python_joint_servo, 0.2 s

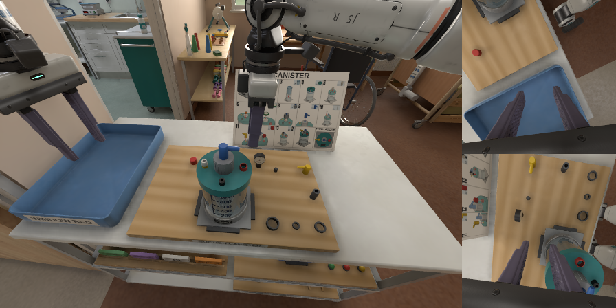R joints 109 13 -95 74 -73 93 -28, 505 -37 221, 1 1 -100, -100 2 -1, 40. L joints 116 64 -95 102 105 -105 -71, 424 341 247, 0 0 -100, -94 35 0, 55. Torso joints 334. Base. Head 3 45. Camera 151 4 506, 71 3 -71, 5 -100 0
right.servo_j([1.894, 0.229, -1.665, 1.300, -1.266, 1.623, -0.489])
right.gripper.move(0.040)
left.servo_j([2.020, 1.118, -1.665, 1.786, 1.833, -1.828, -1.236])
left.gripper.move(0.055)
torso.move(0.334)
base.move(0.000, 0.000, 0.000)
head.move(0.046, 0.785)

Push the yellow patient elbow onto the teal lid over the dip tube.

right.servo_j([1.849, 0.339, -1.707, 1.356, -1.307, 1.585, -0.554])
head.move(0.044, 0.783)
